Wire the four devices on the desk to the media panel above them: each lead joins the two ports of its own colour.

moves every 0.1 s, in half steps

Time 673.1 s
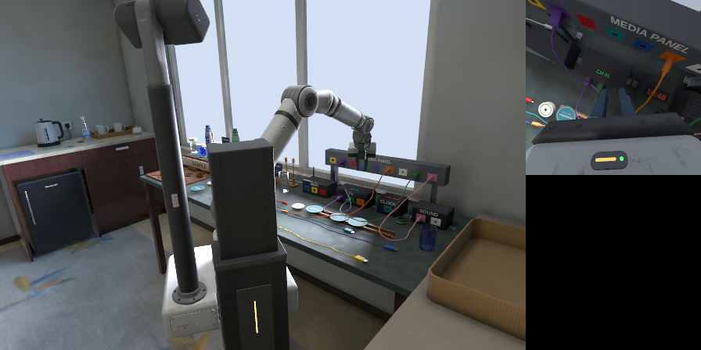C517 R598610593511592536596499471021e524523516

R415530496500460500500
R415528496498460501500
R415528498498458501500
R415528498500458503500
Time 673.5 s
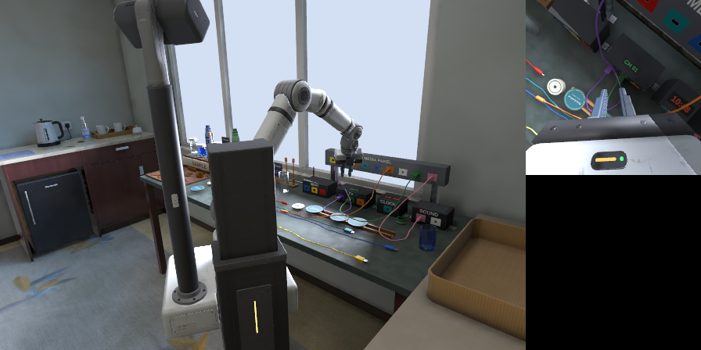C517 R581615592501593538600499500021e518519515

R415530496500460503500
R415530496500460500500
R414530497500458500500
R414528497500458500500
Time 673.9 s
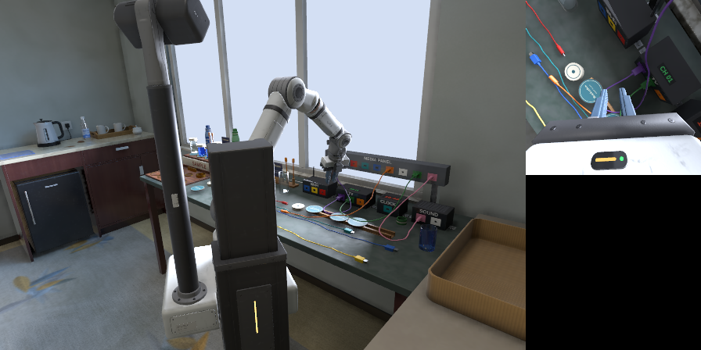C517 R563622592490593536596500528021e514517515

R416528497498460501500
R416528497500460500500
R414530497500460500500
R414530497500460500500
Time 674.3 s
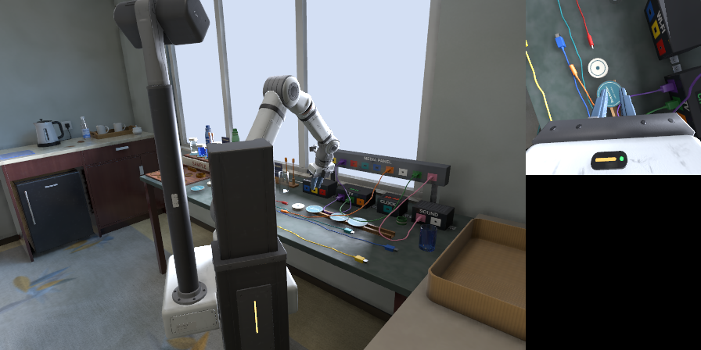C517 R546628591480593532584500554021e510516518

R415528496498460501500
R415528496498460501500
R415530496500460500500
R421530496500462500500
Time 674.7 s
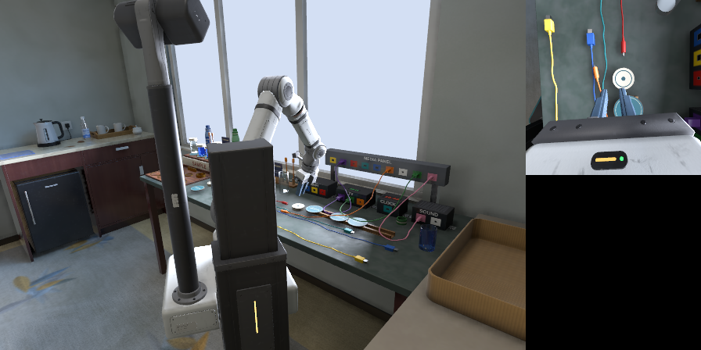C517 R528634591472593525566500575021e505516521

R432530498500464500500
R445530498500470500500
R455530497500478500500
R470524498498486501500
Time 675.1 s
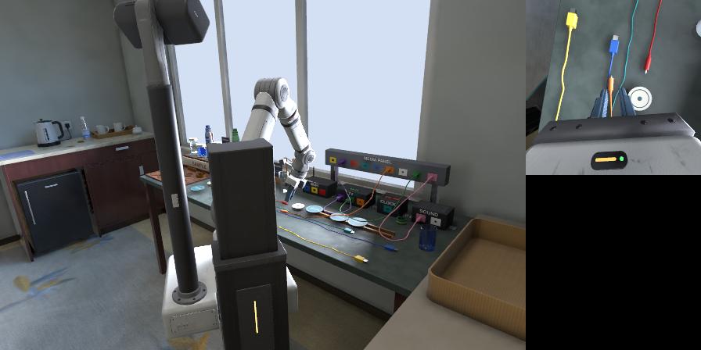C517 R516640590468593518548500588021e502517525

hold
hold
hold
hold
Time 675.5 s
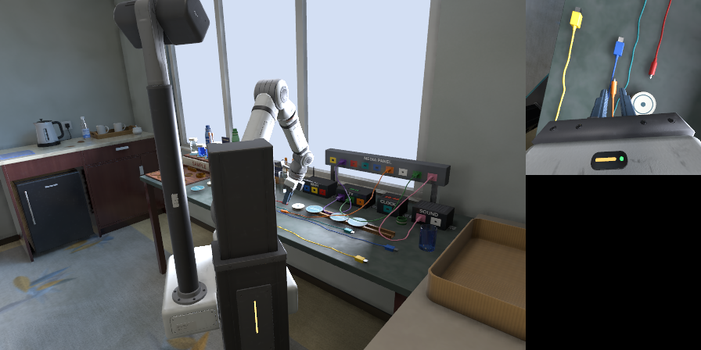C517 R515641590467593516546501589021e502518527

R500500500
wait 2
R498508501498506494497
R494516502494512489500
R491524502492518483500
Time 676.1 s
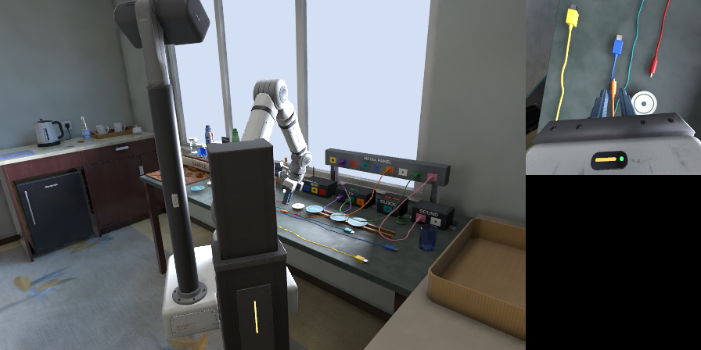C517 R514643590470594516549501587018e501518527

R491530502491522482500
R494536502490520485500
R494538502491514489500
R497536502495508494500
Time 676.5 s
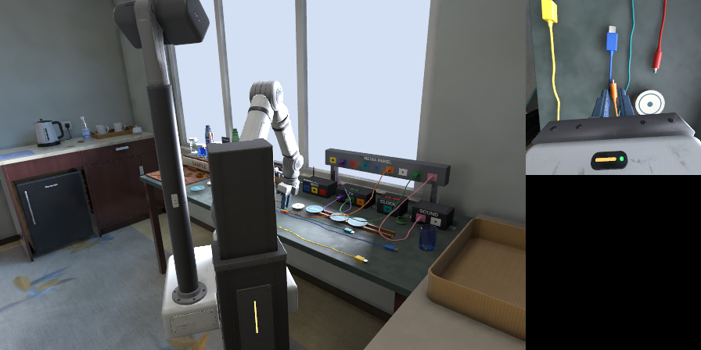C517 R513650591482598513560500580018e498520531

R498526501
R502514499
hold
hold
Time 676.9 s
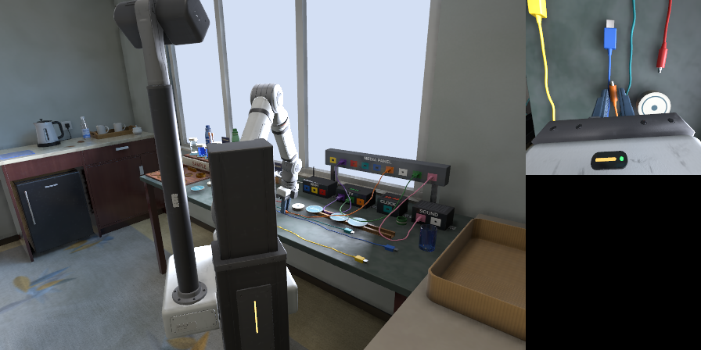C517 R513653591484598512561500579018e498522533

R499500498500500500482
hold
hold
hold
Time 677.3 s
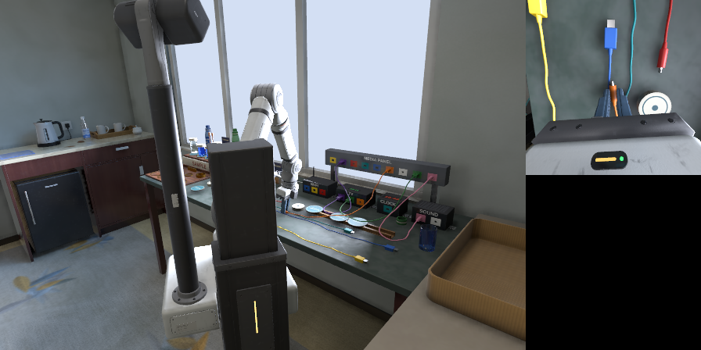C517 R513654591484598512561500579012e498522533

hold
hold
R503472500500504500500
R508442501500510500500
R517412499500522500500
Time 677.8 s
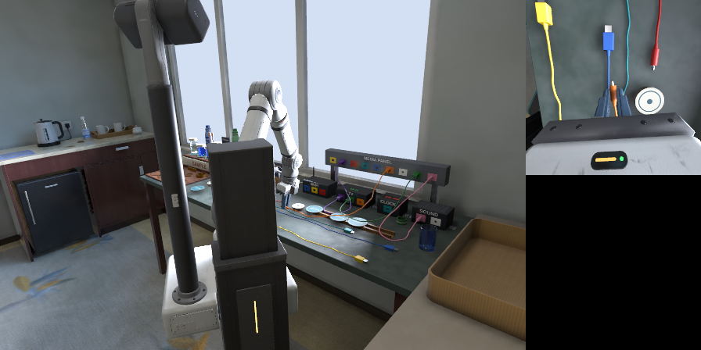C517 R514646591484598513565500576012e497519530

R523400497500532500500
R527392499500536500500
R527388499500538500500
R529388498500538500500
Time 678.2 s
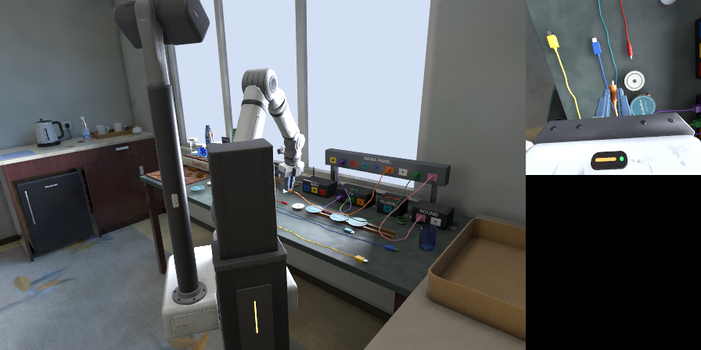C517 R519624591488598517582500557012e493510518

R529390498500538500500
R532392498500538500500
R540400499498538501500
R565428495498538501500
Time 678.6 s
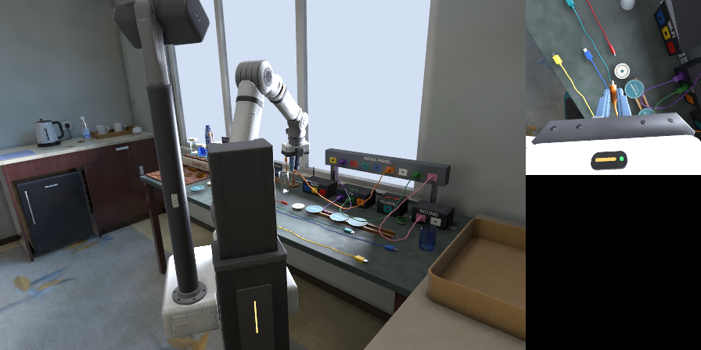C517 R526603590493598519594500533012e490504507

R591462492500540500500
R608488491500540500500
R613496492500538500500
R617500490500538500500
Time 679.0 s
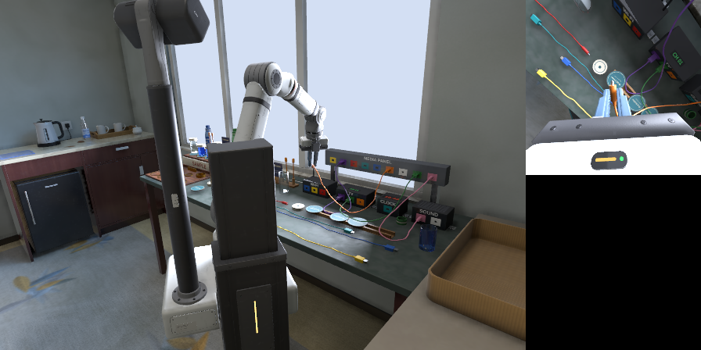C517 R548600588498598520600501506012e496506508

R617502490500540497500
R617504490500540497500
R614508489499538498500
R604532480500536500500
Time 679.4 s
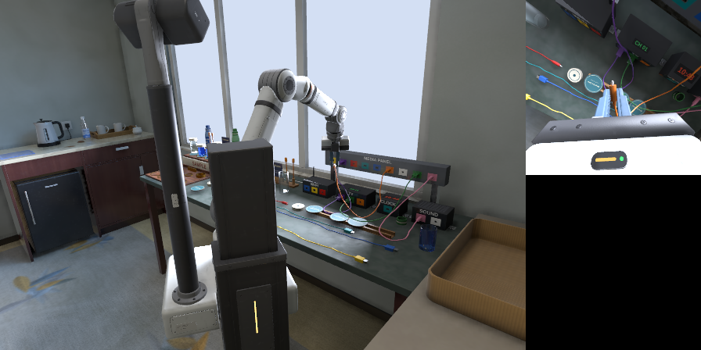C517 R571601585504598520598501479012e507511511

R589556468500532500500
R577572459502530499500
R570578460500530497500
R556588471499532498500
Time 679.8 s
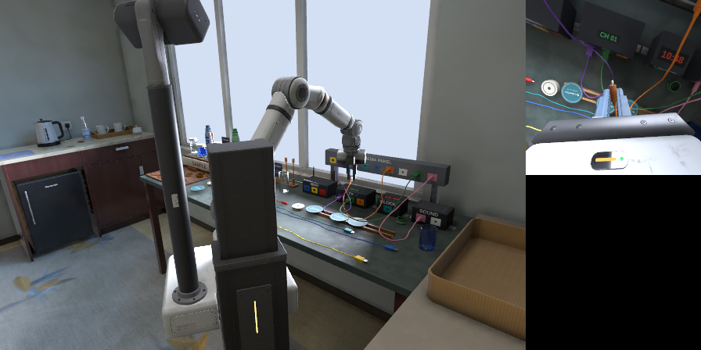C517 R587616577508598519591500458012e517517512

R544598488499534498500
R531606504500536500500
R523606513500538500500
R511594517500534500500
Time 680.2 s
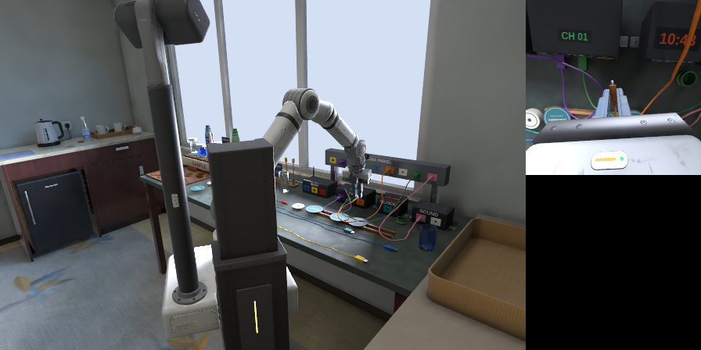C517 R593637578512598515577500436012e526527519

R502580519502528499500
R487554526502518499500
R477532529500510500500
R480512520
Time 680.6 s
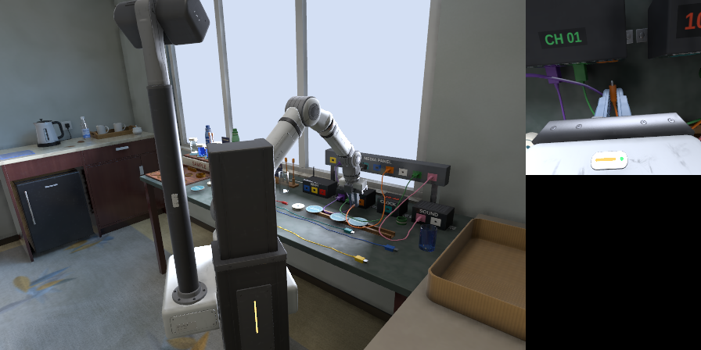C517 R590648583514598514569500428012e528533525

hold
R500498500
hold
hold
hold
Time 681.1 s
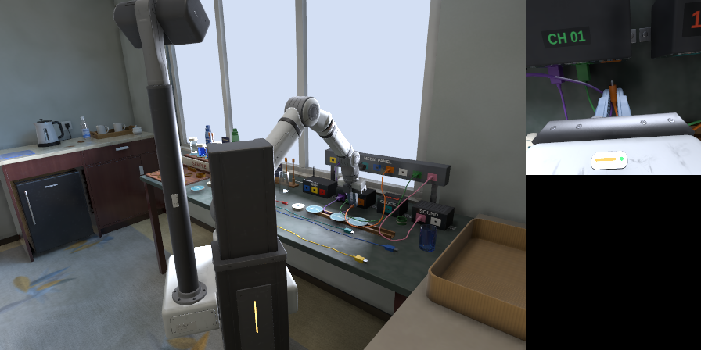C517 R590648584514598514569500428012e527533525

hold
R509500508
R518500516
R522502521
R520502520
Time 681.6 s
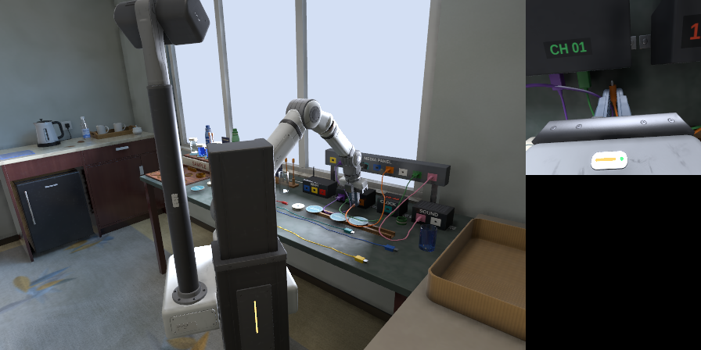C517 R593648586514598514569500428012e529536527

R516500518
R515498516
R514500514
R514500514
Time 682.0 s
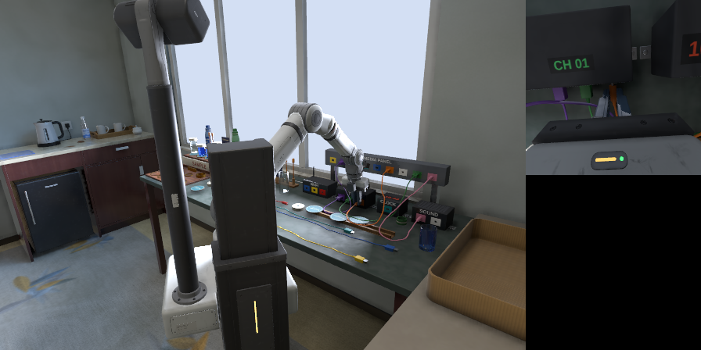C517 R596648589514598514569500428012e530539528

R513500513502500499500
R514500514
R516500518503500498500
R516500518505500496500
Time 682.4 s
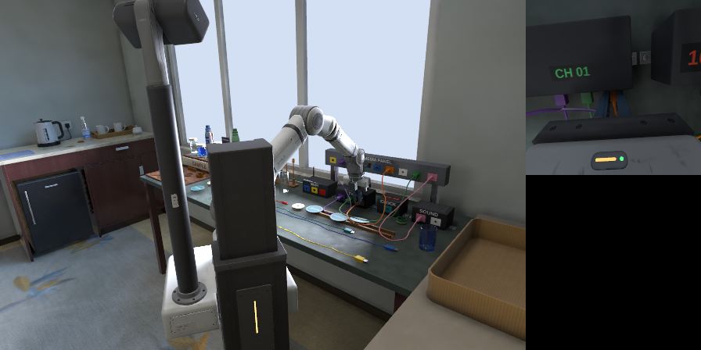C517 R598648591514598513569500428012e532542530

R517500515
hold
hold
R508500507
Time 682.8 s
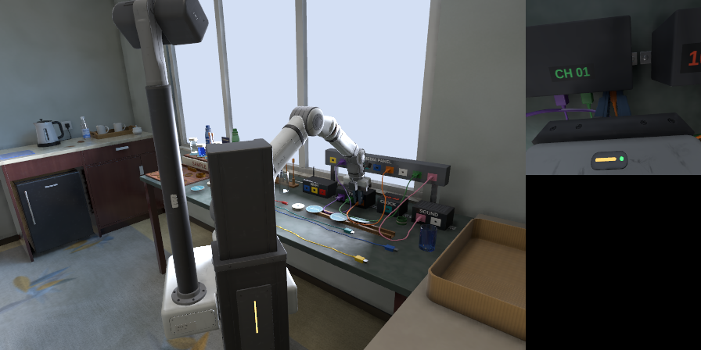C517 R598648591513598513569501428012e532542530

R499500498505500493510
R498498497
hold
R499498498
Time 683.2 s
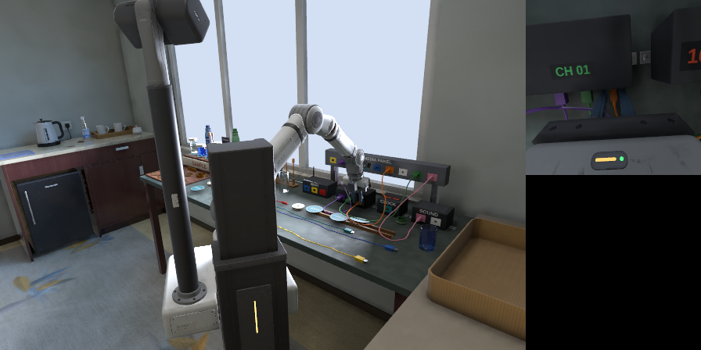C517 R597648591516598515569500428022e531540529

R499498498
R495476494500502500500
R490452487500506500500
R490444487498518501500
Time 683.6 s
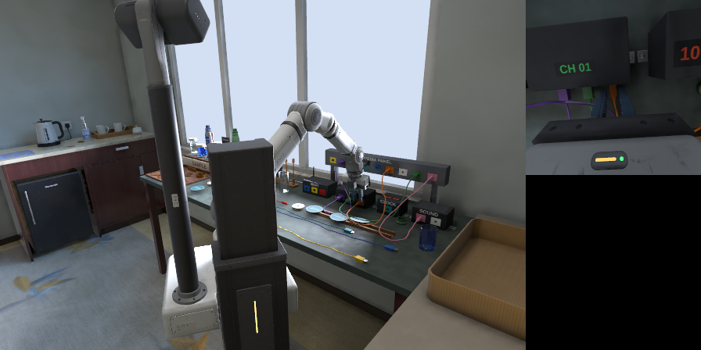C517 R596643590516598515568500427022e529537527

R493452488497530502500
R496460488497538502500
R497462487498540504540
R496466482498538504540
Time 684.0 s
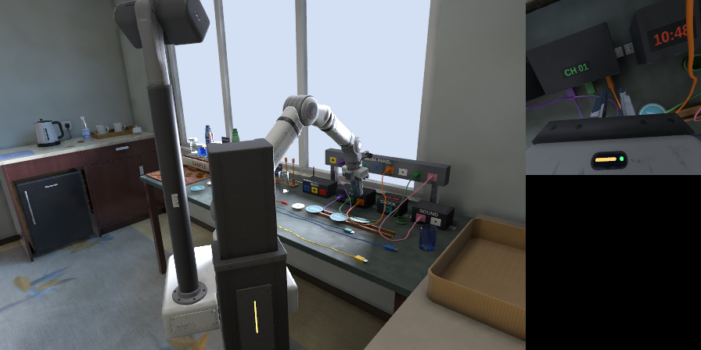C517 R595634587517598510549500413022e526532525

R495476478498538504540
R495484471500538503540
R494490464500540503540
R495496461500540503540
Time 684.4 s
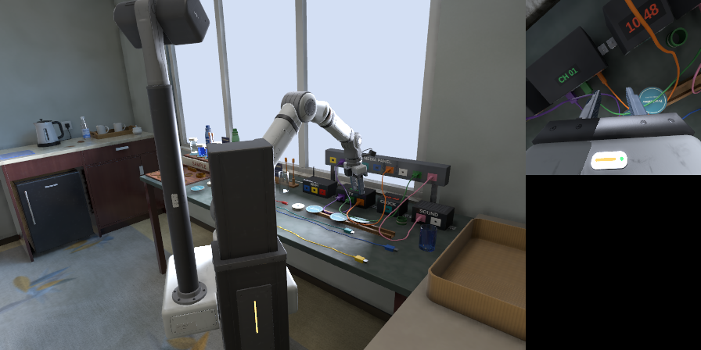C517 R594631581517599504523500403050e524529523

R493498459498540504540
R491500459498538504540
R491500459500538503532
R491500459500538503500
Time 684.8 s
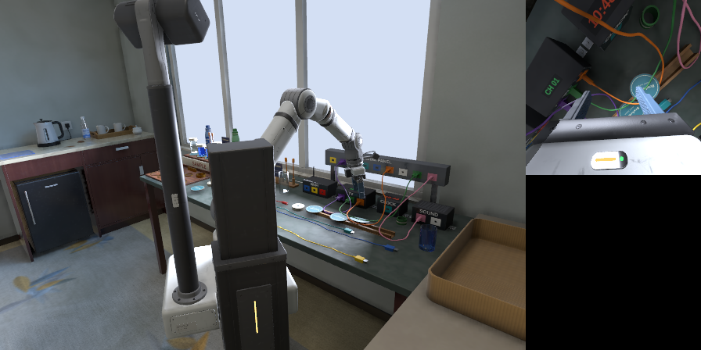C517 R592630573515599499496500400086e523526520

R492500458501538504500
R493500459501540504500
R492500458501540504500
R491498459500538503500
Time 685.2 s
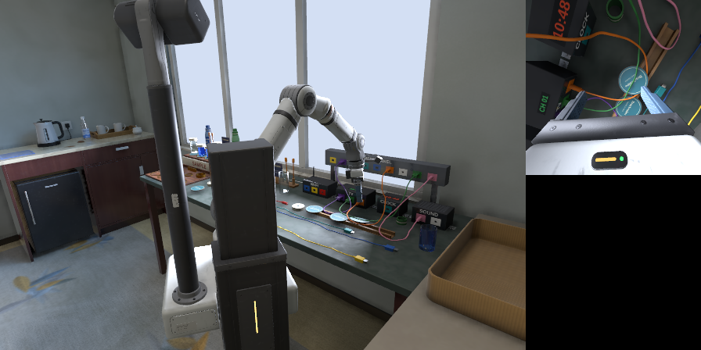C517 R591630565512599496468500405100e523523516

R493502459500538503500
R493504462501538504500
R493510465502540503500
R493518472502538503500
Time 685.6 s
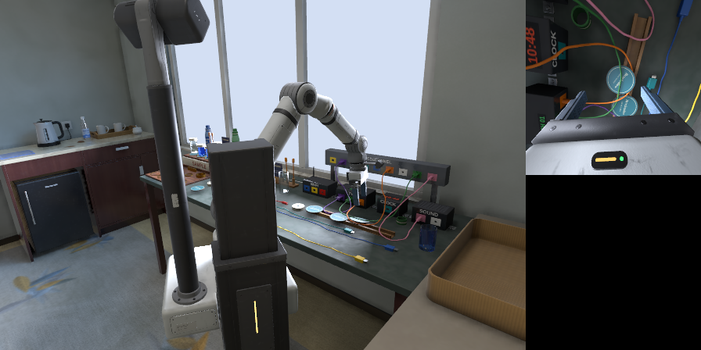C517 R589631557508600494444500417100e523521513

R494526477502538503500
R496528482502534503500
R497528487501530502500
R497526490501524502500
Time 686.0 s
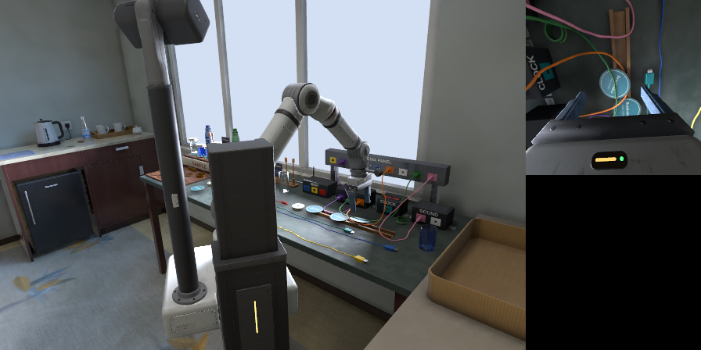C517 R588637553505600494426500433100e525522513

R498524491501520502500
R499514493
R500504497500504500500
R500500500
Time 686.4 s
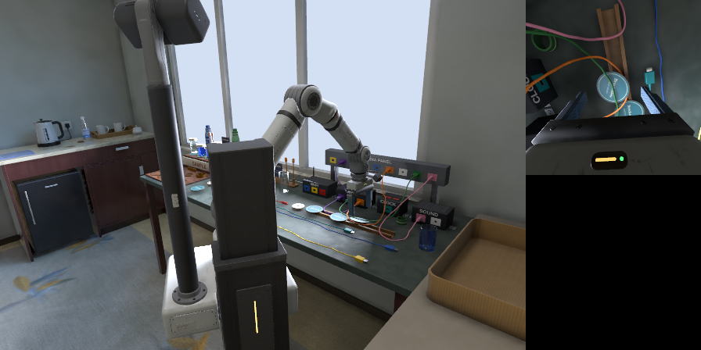C517 R588640552504600494420500440100e526524513

hold
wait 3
R499514498501500502500
R499530498504500502500
R498546497505500503500
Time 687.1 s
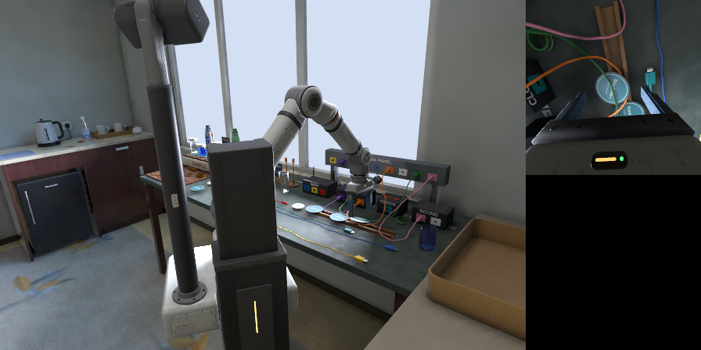C517 R588643552503600495420500440100e528525513

R498548497505500503500
R498546497504500505500
R499538498502500503497
R499530498
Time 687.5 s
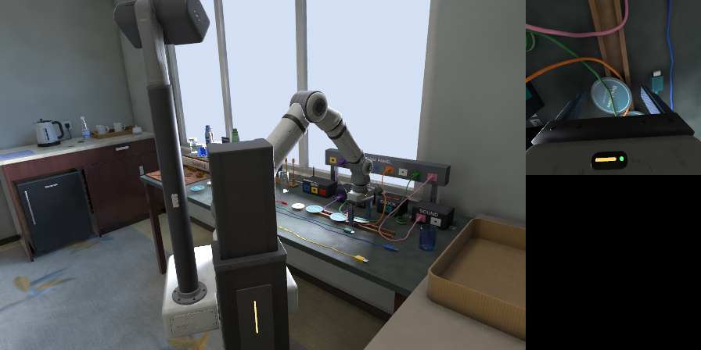C517 R587652551500600498420499440100e532529514

R499520498502500499496
R499510498502500499497
hold
R498500497500500500497
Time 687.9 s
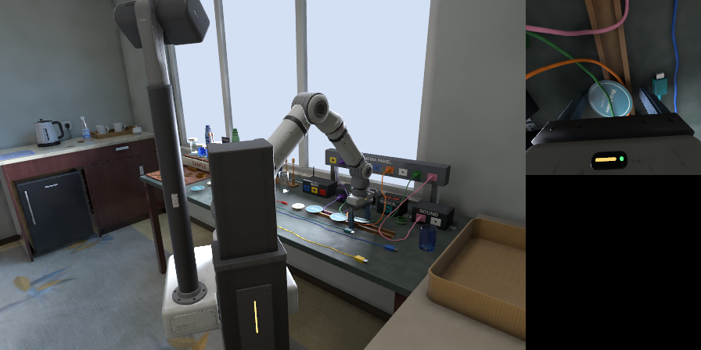C517 R587655551501600499420500440094e532530515

R498498494
R497498492500500500497
R495496494
R495496494500500500497
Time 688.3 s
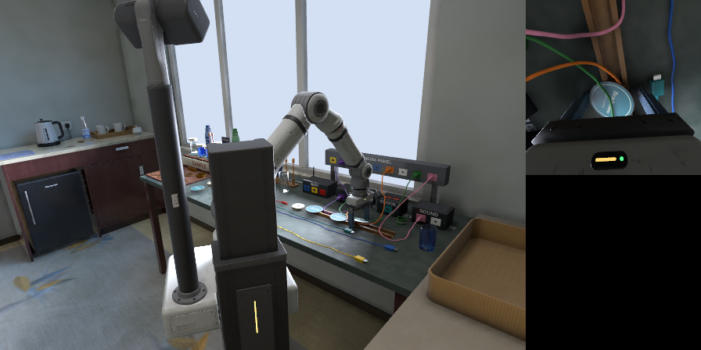C517 R586654550501600499420500440088e532529514

R495496494
R497496492500500500497
R498496494
R498498494500500500497
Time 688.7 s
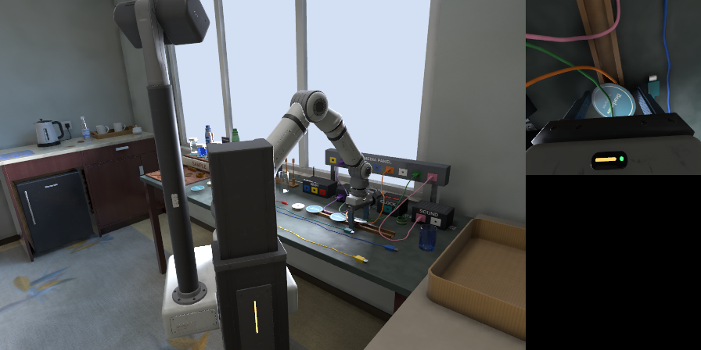C517 R586654549501600499420500440082e531528513

R496498495
R498498497498500501497
hold
hold
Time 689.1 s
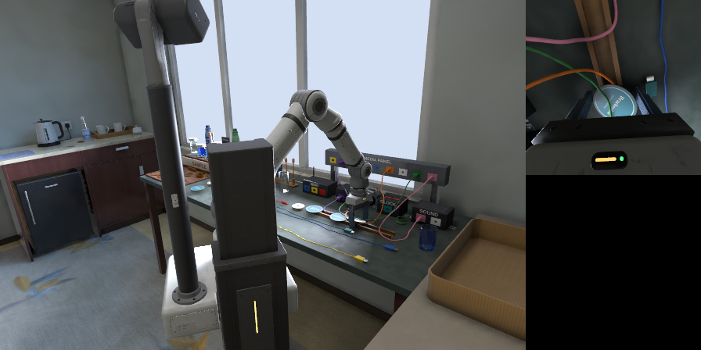C517 R585653548500600498420499440076e531528513

hold
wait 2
R500500500500500500497
hold
hold
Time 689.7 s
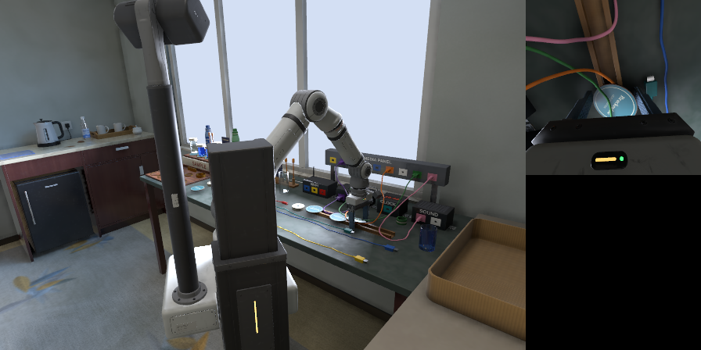C517 R585653548500600498420499440075e531528513

hold
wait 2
R502500499502490499500
R503498498500482497500
R503496495502474496500
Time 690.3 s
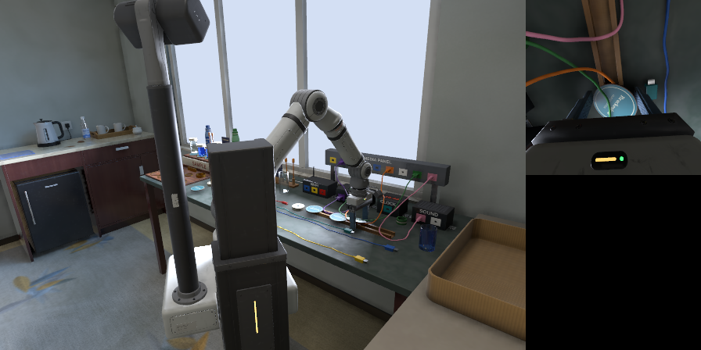C517 R586653548502600499425501434075e531527513

R505494496503468498500
R506494495503466498500
R506496495502464499500
R503498495502464499500
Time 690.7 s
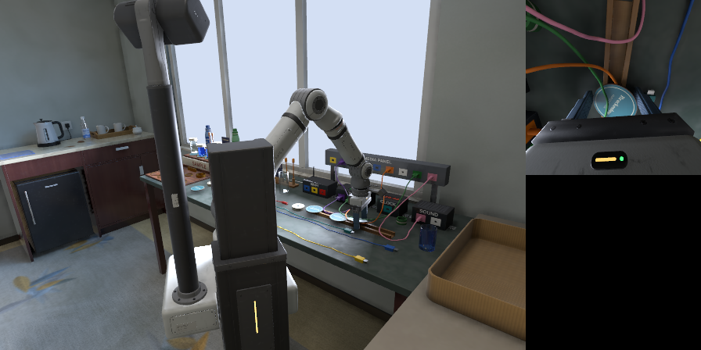C517 R587652547503600501443503418075e531526511

R502498496502464499500
R503500498503466498500
R503502498502468499500
R503502498502470499500
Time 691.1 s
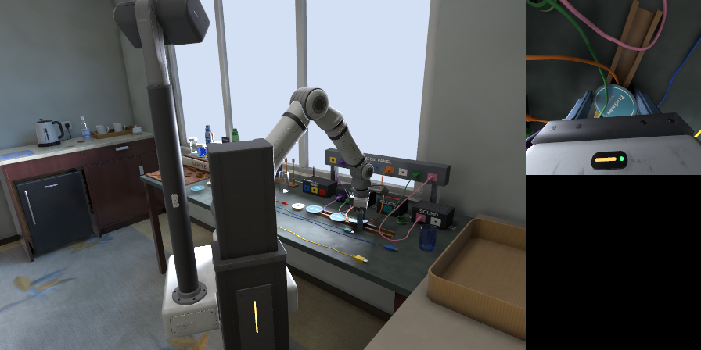C517 R587653546504600504464505407075e531526510

R502502499500474500500
R500502500500480500500
R500502500500486500514
hold
